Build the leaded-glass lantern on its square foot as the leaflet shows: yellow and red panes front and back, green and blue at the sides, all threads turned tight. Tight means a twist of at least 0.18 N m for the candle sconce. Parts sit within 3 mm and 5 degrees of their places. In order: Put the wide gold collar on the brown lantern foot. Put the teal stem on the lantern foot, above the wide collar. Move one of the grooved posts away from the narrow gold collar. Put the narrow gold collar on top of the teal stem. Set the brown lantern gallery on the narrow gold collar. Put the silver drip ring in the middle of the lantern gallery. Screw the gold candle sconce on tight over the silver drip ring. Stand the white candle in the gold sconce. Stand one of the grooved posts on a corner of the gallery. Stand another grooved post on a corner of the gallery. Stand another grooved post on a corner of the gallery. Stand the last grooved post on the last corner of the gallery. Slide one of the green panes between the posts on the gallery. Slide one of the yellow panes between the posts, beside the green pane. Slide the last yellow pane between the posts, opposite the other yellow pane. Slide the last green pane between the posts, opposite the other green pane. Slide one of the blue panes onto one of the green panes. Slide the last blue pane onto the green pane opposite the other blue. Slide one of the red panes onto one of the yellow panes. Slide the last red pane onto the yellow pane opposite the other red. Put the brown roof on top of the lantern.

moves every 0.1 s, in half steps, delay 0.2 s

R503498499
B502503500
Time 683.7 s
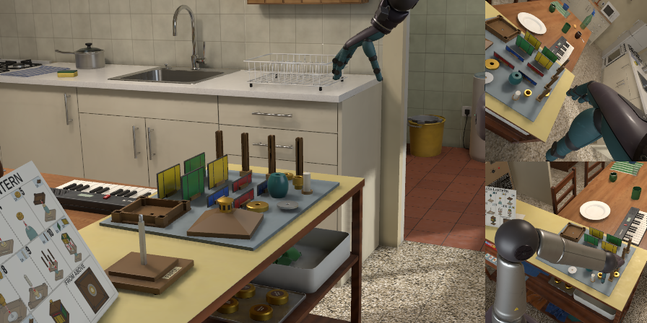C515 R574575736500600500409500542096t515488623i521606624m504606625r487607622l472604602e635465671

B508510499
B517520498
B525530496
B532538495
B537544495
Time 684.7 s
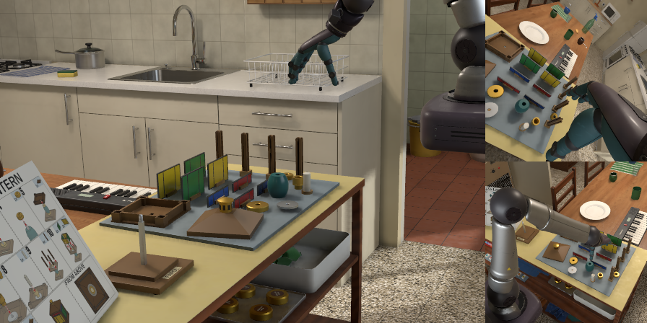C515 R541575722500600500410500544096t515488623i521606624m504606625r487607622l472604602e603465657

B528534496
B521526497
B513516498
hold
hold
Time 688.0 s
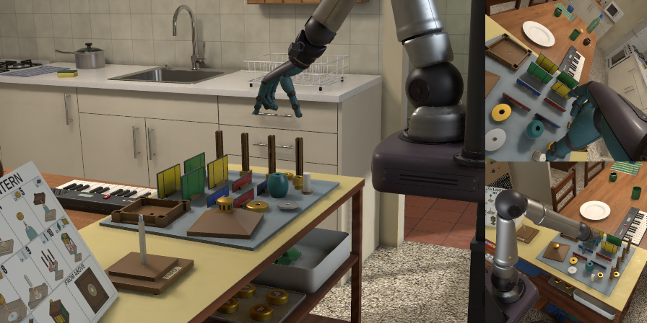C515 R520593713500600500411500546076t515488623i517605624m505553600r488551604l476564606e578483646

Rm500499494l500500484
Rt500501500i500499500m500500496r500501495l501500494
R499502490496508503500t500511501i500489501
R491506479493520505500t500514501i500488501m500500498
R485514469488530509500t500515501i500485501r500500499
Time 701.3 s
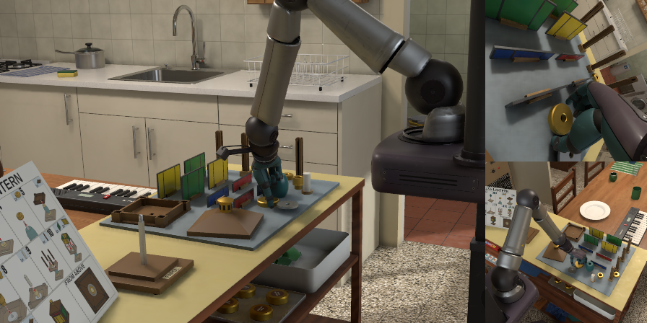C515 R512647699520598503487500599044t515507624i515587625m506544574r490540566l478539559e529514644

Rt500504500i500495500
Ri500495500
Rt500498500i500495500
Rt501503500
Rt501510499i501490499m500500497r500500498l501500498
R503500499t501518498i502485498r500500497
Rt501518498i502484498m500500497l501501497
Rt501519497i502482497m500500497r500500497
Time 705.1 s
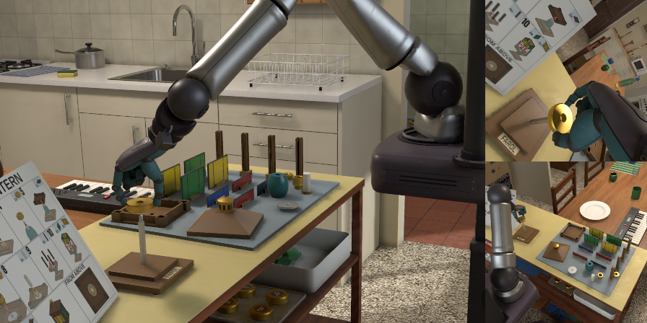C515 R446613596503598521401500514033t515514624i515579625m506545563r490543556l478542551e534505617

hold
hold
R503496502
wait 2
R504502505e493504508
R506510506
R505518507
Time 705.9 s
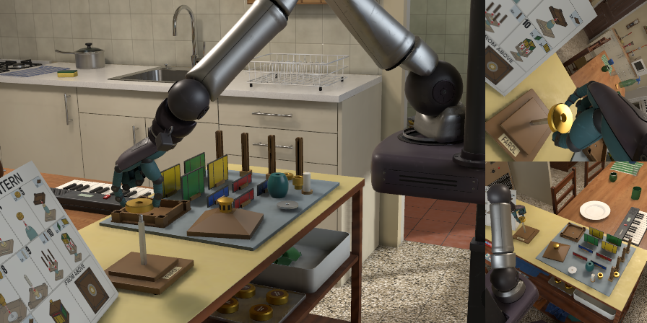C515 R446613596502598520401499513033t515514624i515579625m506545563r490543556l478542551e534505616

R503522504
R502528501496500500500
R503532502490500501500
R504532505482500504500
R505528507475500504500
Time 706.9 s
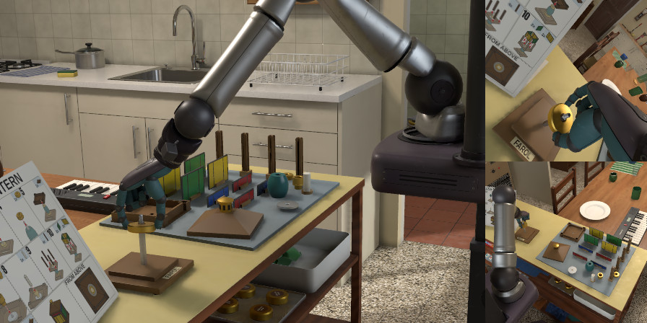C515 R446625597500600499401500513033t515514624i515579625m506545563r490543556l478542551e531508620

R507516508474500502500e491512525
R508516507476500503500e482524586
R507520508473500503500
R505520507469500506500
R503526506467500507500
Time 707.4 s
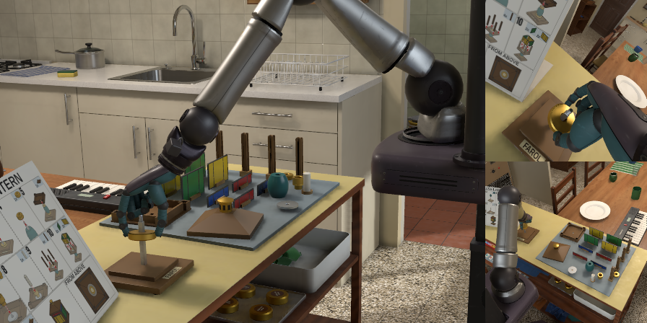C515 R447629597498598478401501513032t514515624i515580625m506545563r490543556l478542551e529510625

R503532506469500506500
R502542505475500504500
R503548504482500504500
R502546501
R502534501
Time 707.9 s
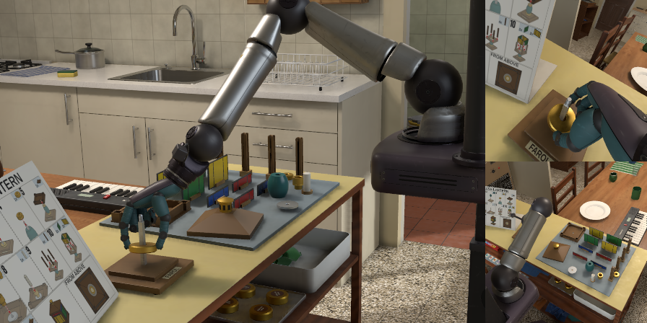C515 R447636597495591458401500513032t515516624i515580625m506545563r490543556l478542551e525527658

hold
hold
hold
Rt502514498i501484497
Rt501506500i501493500
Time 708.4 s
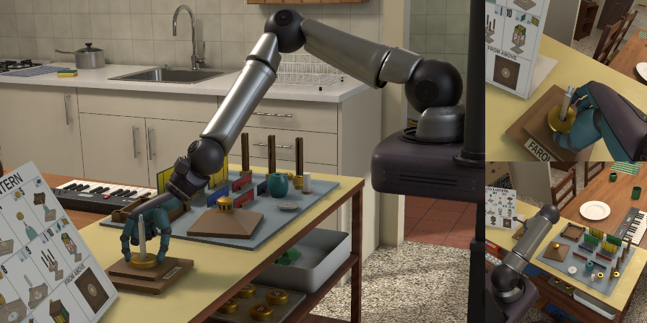C515 R447642597494589455401500513032t515516624i515579625m506545563r490543556l478542551e524538666

Rt500499500i500501500
R503494502t499497500i500503500
R503476502t499496500i500505500e504474489
R502454501t499492500i500507500m500499504r500500503l501498503e510450478
R503428499t500494500i500505500m500499506r500499503l500499503e518422464
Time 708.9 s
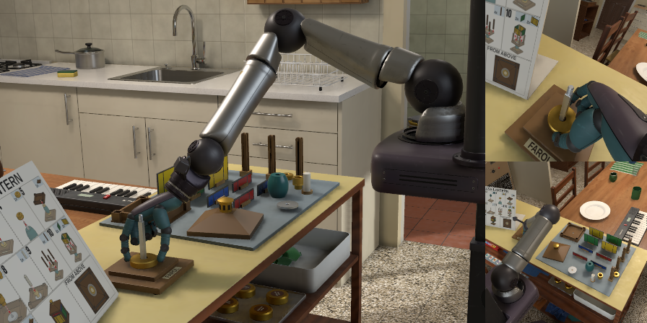C515 R446642597494589455401500513035t515513624i515582625m506545563r490543556l478542551e524538666

R503408499i500502500m500500506r500498507l500499503e527402451
R503398502m500500506r500500504l501497504e534388434
R504398500m500500505r500499503l501498504
R504412500m500499504r500500502
R502428501r500500502
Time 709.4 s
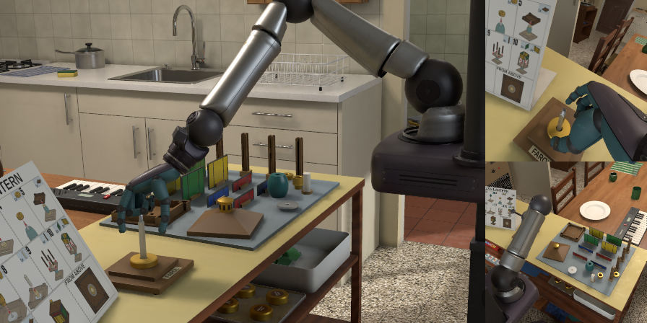C515 R447625597494589455401500513044t515506624i515587626m506544571r490541562l478539556e529521658

R502456501m500500501r500500502l500500502
Rm500500501r500500502
hold
Rl501500501
Rr500499501
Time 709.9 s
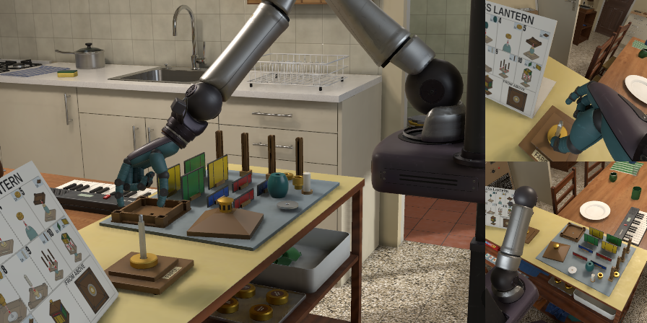C515 R446613597494589455401500513044t515506624i515587626m506543574r490541565l478539559e535507645

hold
Rt500498500i501503500m500500504
Rt500493501i503509501m499505522
Rt500486500i506512500m499528543
Rt500484498i506511499m500552544
Ri506510498m501552528
Rm502538508
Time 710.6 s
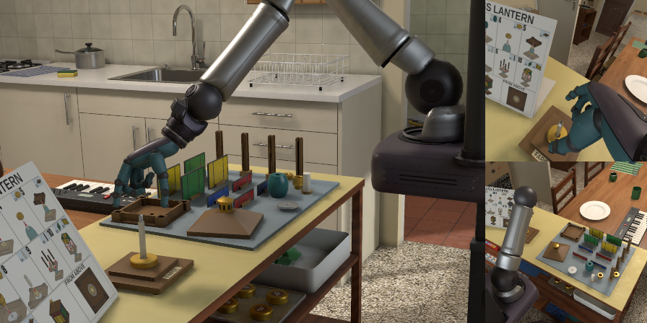C515 R446613597494589455401500513066t515496625i519597626m505556609r490540566l479539560e535506645

Rt500498500m501518500
hold
Rm500503500
hold
R504496505t500505501i500492501m500493500
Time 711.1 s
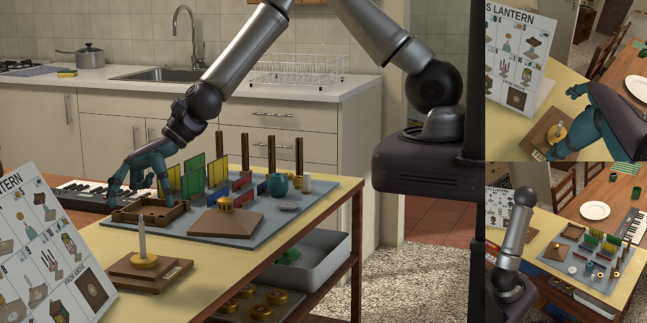C515 R446613597494589455401500513096t515488623i524606624m507606625r490540566l479539560e535506645

R511486525502504501500t500511501i500485501m500488500
R520478550503508499500t500513501i500486501m500488500
R535476581504514500500t500512500i500495500m500488500
R545482605505520498500t500505500i500496500m500495500
R553490619508524498500t500501500i500501500m499500500e556476552
R557496623508526498500t500506500i500496500m500498500r500500499e557478545
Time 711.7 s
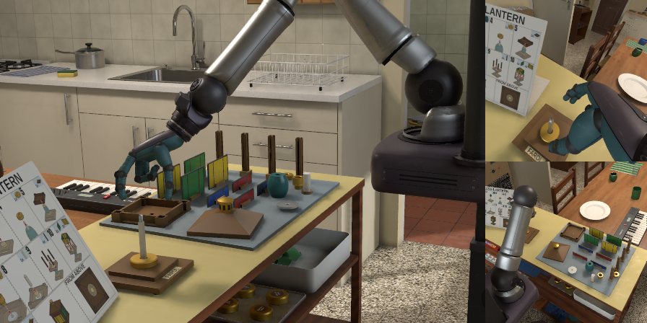C515 R449611605492590457401500517076t515501624i524591626m506593625r490540566l479539560e539503647

R561502621511528497500t500501500i500501500m500499500r500501500e555480542
R563504622511530497500t500507500i500497500m500496500r500500499l500500499e553480536
R565506618510532494500t500499500i500499500m500499500r500500501l500501500e551482528
R567508619510534494500i500499500e548482520
R570512617510534494500l500500501e543484513
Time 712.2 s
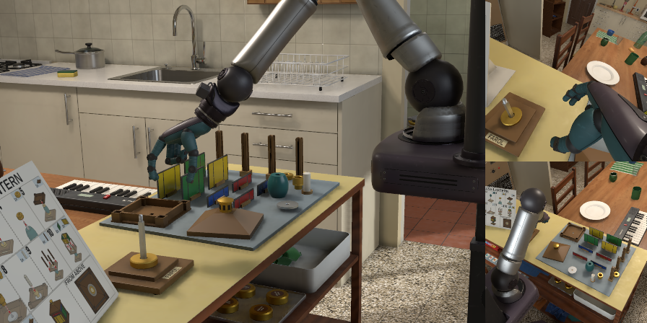C515 R461610632486593466407499537068t515506624i524589626m506589625r490540566l479539559e552498659

R571512615510534494500
R572514613511534492500
R575514612509534491500
R578518612509534491500
R580520608509534491500e523494508
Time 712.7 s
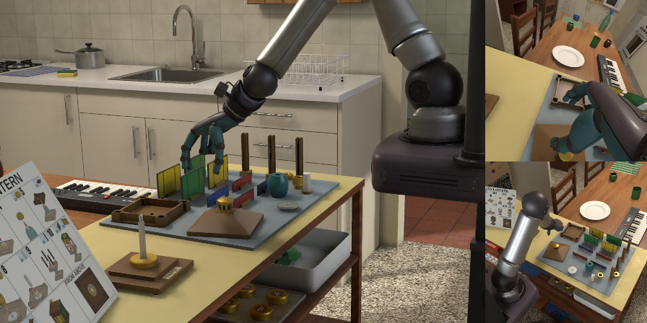C515 R475612658482596477420500560068t515506624i524588626m506588625r490540567l478539560e563495663

R581522606509534491500e518496508
R582522605508532490500
R582524605507530492500
R583528603505528491500
R584532599505526491500
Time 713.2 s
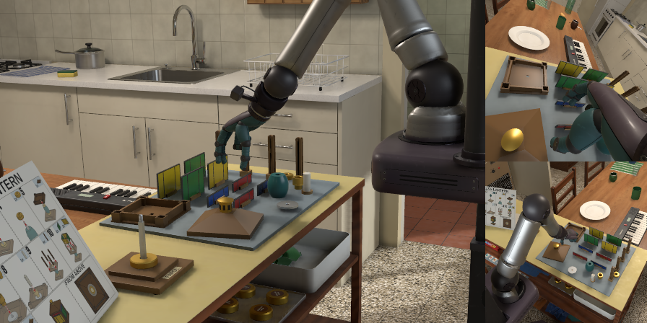C515 R492617683484598488438500579068t515506624i524588626m506588625r490540567l478539560e568493665

R585536598505526491500e515518538
R585544595504522493500e519526549
R581552588504520493500e521536557
R567558569503514495500e520544563
R547558547502510497500e514546558
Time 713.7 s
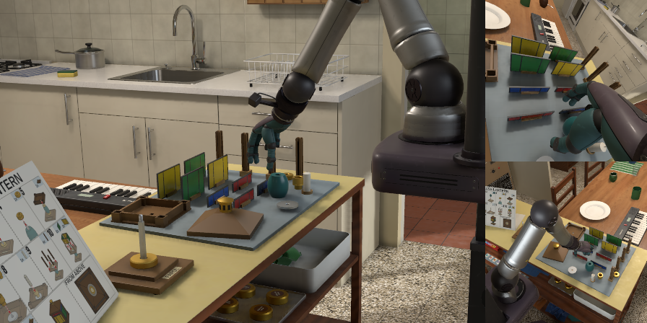C515 R511625706488599494455500590068t515506624i524588626m506588625r490540567l478539560e573497674

R526540523e507534541
Re503518520
hold
hold
hold
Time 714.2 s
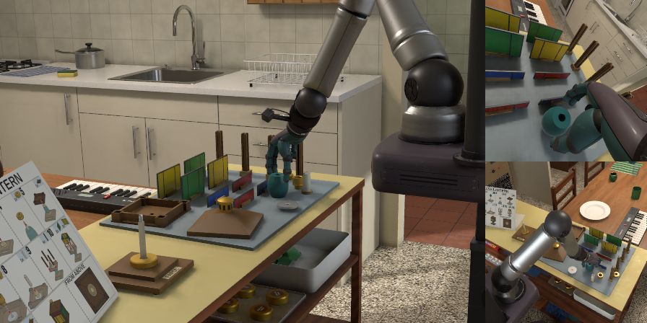C515 R520635717490599496462500592068t515506624i524588626m506588625r490540567l478539560e576505684

hold
hold
R500500496
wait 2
R501498498
hold
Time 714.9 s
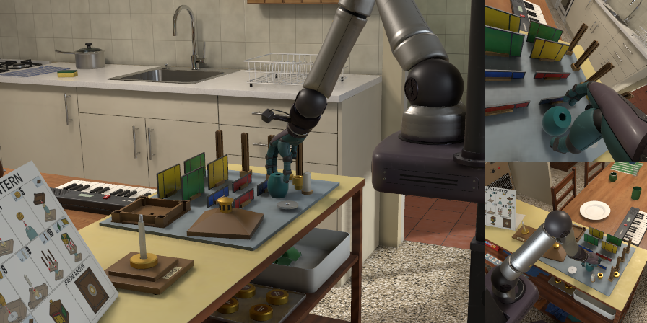C515 R520635716490599496462500592068t515506624i524588626m506588625r490540567l478539560e576505685

hold
R501512498e506516517
R501526498502500501500e513532535
R500534500e512540541
R500532500
R501520498
hold
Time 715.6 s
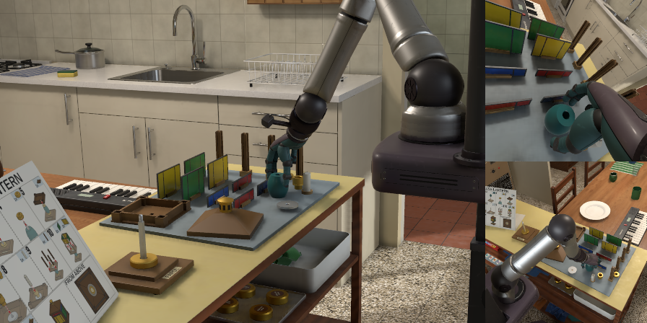C515 R520639716490599496462500593068t515506624i524588626m506588625r490540567l478539560e577509689

hold
hold
Rt500505500i500496500m500495500
hold
Rt500505500i500496500m500495500
Rt500504500i500495500m500495500
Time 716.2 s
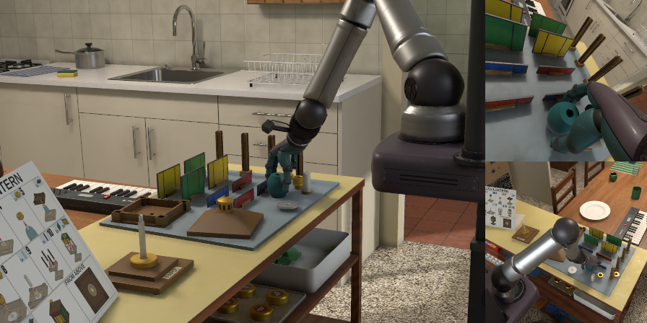C515 R520642716490599497462499592067t515506624i524588626m506588625r490540567l478539560e578512691

Rt500504500m500495500
Rt500504500i500495500m500495500
Rt500504500i500495500m500495500
Rt500499500i500495500m500499500
Rt500504500i500498500m500498500r500500499
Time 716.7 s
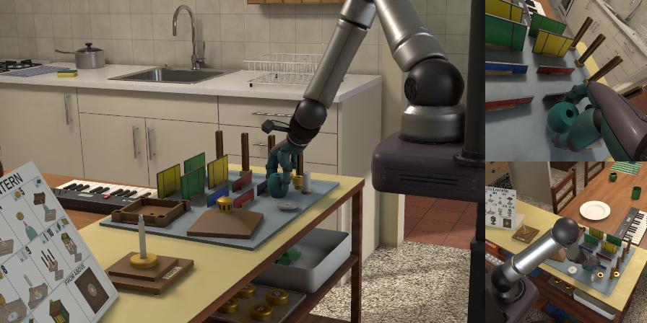C515 R520642716490599497462499592052t515513624i524580626m506579625r490540567l478539560e578512691

Rt501513499i499496500m500495499r500500497l501500498
Rt502521497i499493499m500492498l501500497
Rt502521496i499491498m500491497r500500497
Rt501521496i499488498m500488497r500500497l501500497
Rr500500497
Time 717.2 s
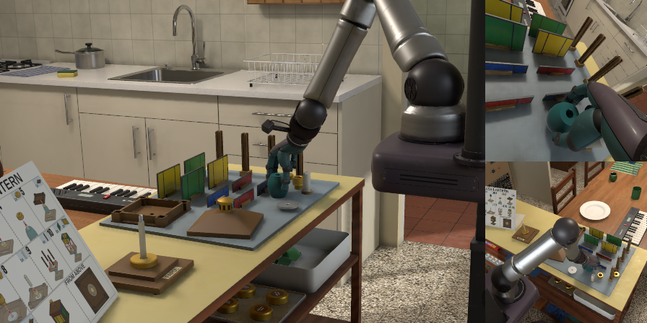C515 R520642716490599497462499592048t515515624i524579626m506578625r490540564l479539557e578512691

R497490496r500500497l501500498
R492472489t501521496r500500497l500500498
R478452470500502500500
R462440445r500501497l500500498
R446438424500504500500
R437442412500504500500
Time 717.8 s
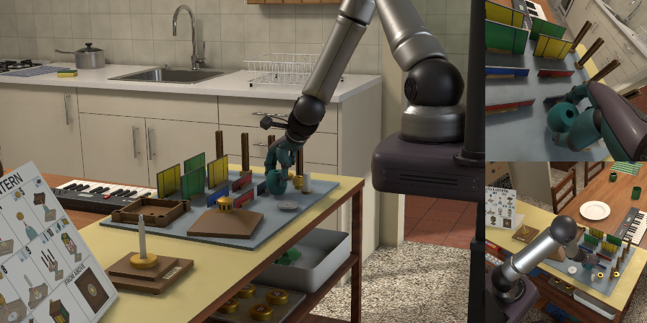C515 R518638715490599497462499593048t515515624i524578625m506577625r490540559l479539554e577508688

R432448403500504500500r500501499l500501499
R432452400500506500500
R431458398500506500500
R431462398498506499500r499501499l500501499
R431464398498506499500
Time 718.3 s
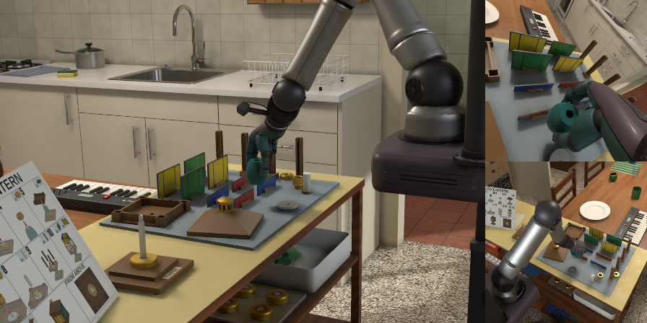C515 R505625696489599497465499594048t515515624i524578625m506577625r490541557l479540552e567499673

R433466399500508500500
R434468397500508500500r500502499l500501499
R433470394500508500500
R434470392500508500500
R434472392500506500500e446520465
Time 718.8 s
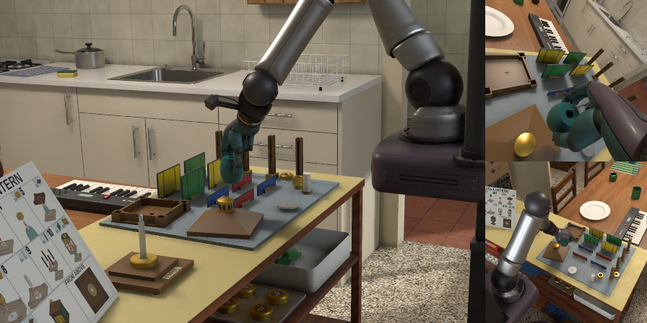C515 R489618673490599498471499596048t515515624i524578625m506577625r490542556l478541551e557497663

R436474393500508500500e445524467
R438476393500508500500e441528465
R438476393500508500500e441530458
R439476391500508500500e439532453
R439478391499508502500e440536448
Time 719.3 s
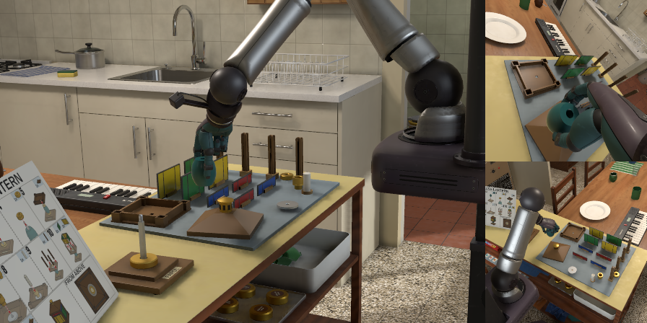C515 R474612649490599499477499597048t515515624i524578625m506577625r490543556l478542551e545501655

R440480389499506502500e440538444
R442484390500506500500e441544438
R443486388500506500500e442548431
R443488388500506500500e444552428
R446492388499506502500e447556423
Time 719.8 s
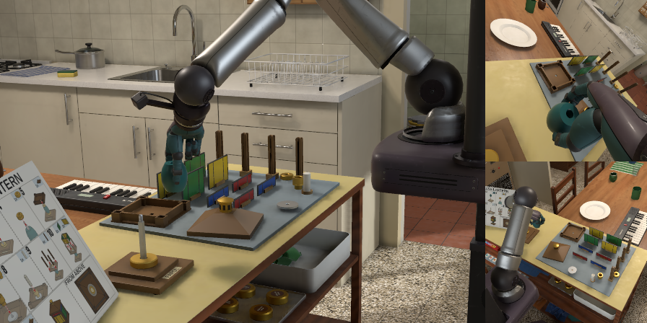C515 R460608624490599499483499598048t515515624i524578625m506577625r490543556l478542551e532509643

R452500400499506502500e454558426
R464512421
R478514449
R491508475
R498502492
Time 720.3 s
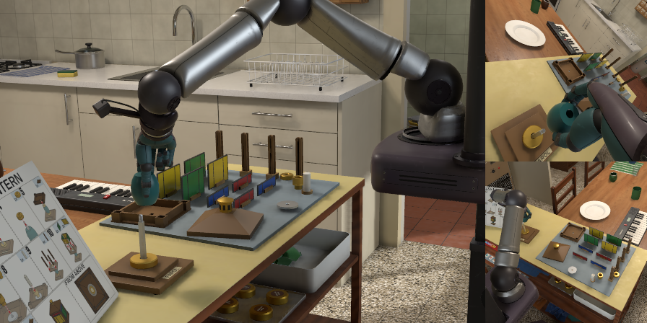C515 R448607600490599499487499599048t515515624i524578625m506577625r490543556l478542551e521521627

hold
hold
hold
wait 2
R505496503
hold
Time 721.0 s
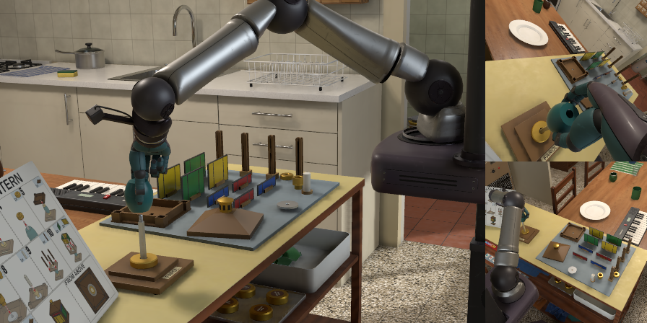C515 R446609597489599499487499599048t515515624i524578625m506577625r490543556l478542551e520524624

R505496503
R503496502
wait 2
R503506499502500501500
R504512497
R504518497
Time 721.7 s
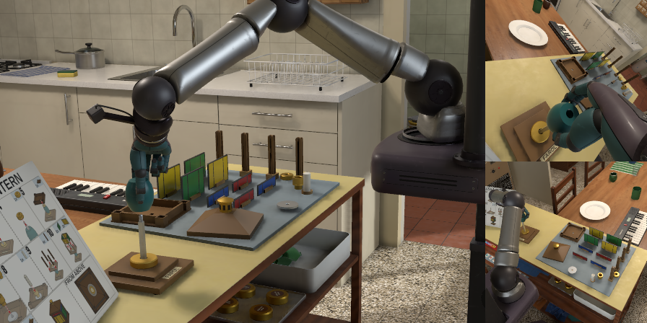C515 R447608597489599499487499599048t515515624i524578625m506577625r490543556l478542551e520523624

R504518497502500501500
R503522499
R503528499
R503540502
R503552502
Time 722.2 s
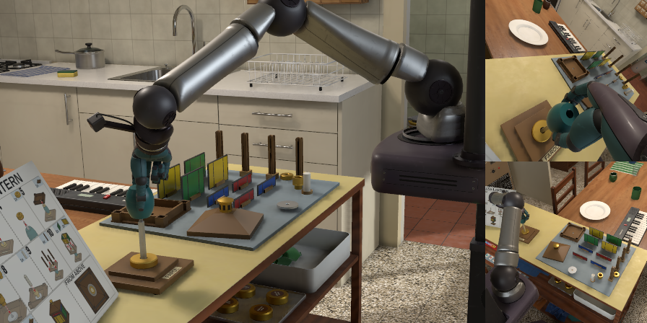C515 R447612597489599501487498599048t515515624i524578625m506577625r490543556l478542551e519525623

R503564502e481540497
R503568502
R503564502
R503556502
R503544502i500490499m499490498
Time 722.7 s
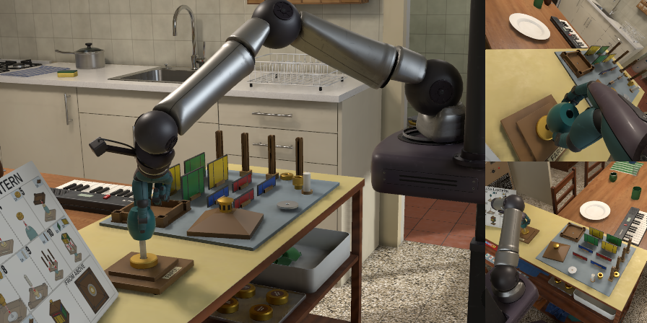C515 R447625597489599501487498599048t515515624i524578625m506577625r490543556l478542551e516532622

R502532501
hold
hold
R503502502
hold
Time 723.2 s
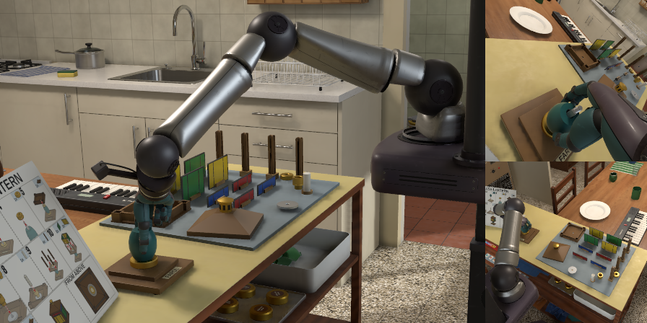C515 R447634597489599501487498599048t515515624i524578626m506577625r490543556l478542551e514537620

hold
Rt500511499i499495499m500495499
Rt499500500i500500501m500499500
R503500502t500498500i500502500m500502500
R503496502t500496500i500504500m500504500
R503476499t500491500i500511499m500511500r500499502l500499501
R503452499t500491500i500509500r500496504l501498505e507480508
R503424499t500495500r500499505l501499504
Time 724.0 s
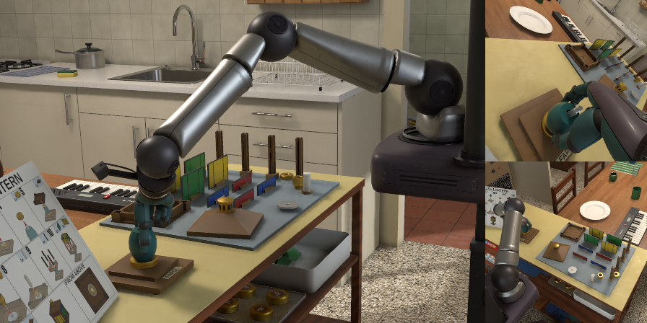C515 R447634597489599501487498599055t515511624i524581626m506580625r490543556l478542551e514537620

R503410502i499501500r500497505l501498504
R503412502t500501500r500500506l500499504
R503428502l500499504
R502456501
Rr500500502l501500502
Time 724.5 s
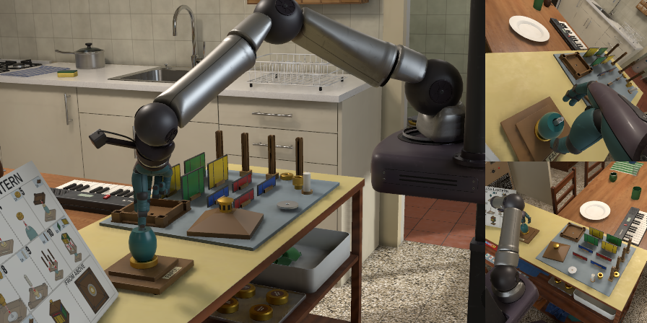C515 R447618597489599501487498599069t515504624i524589626m506589625r490540564l478539557e517528622

hold
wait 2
Ri500501500m500499500
Rt500496500i498505500m500487496
Rt500490500i495511500m499466481
Rt501485499i494513499m500460463
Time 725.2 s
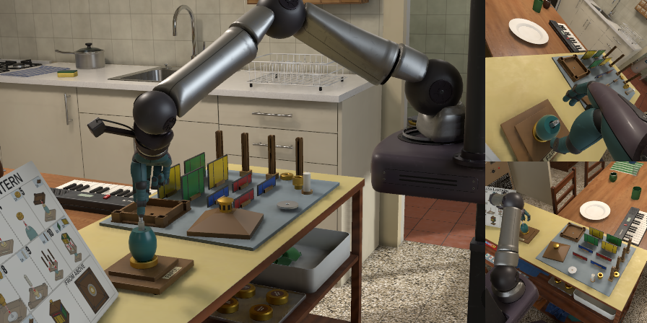C515 R447614597489599501487498599069t515505624i523589626m506588625r490540566l479539560e519526622

Rt501487499i494511498m501472458
Ri496506498m501487472
hold
Rm500498493
Rm500500495
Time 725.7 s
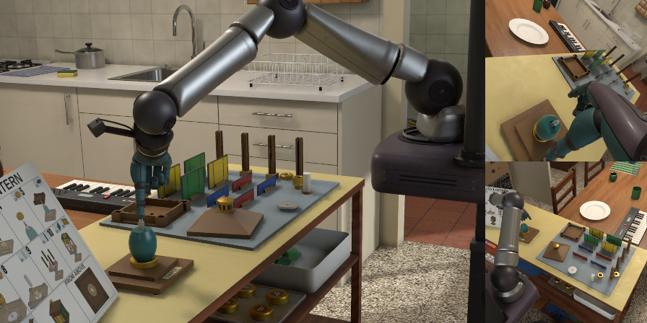C515 R447614597489599501487498599071t515488623i516605624m506544580r490540566l479539560e519526622

hold
R506494506t500512501i500488502
R512484523500498500500t500516501i500482502
R519474547500496500500t500515501i500484501e518470542
R530470578500492500500t500512500i500488500e530454565
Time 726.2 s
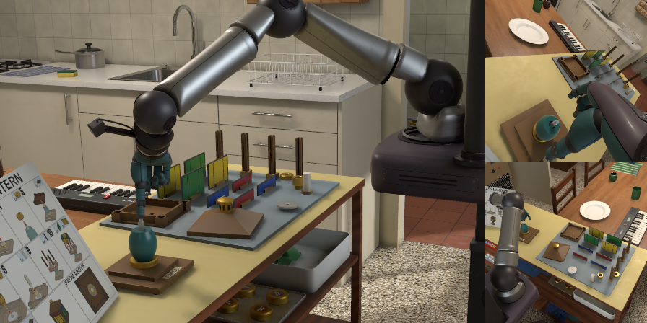C515 R447614597489599501487498599062t516494624i515599625m506544574r490540566l479539560e519526622

R540472602501488498500t499514500i500488500e541444578
R545476616501484498500t500514500i500488500e553438582
R548480620499482497500t500512500i500488500e558440580
R548484620499482497500t500509500i500489500e563444576
R549486618501482498500t500508500i500495500e567450569
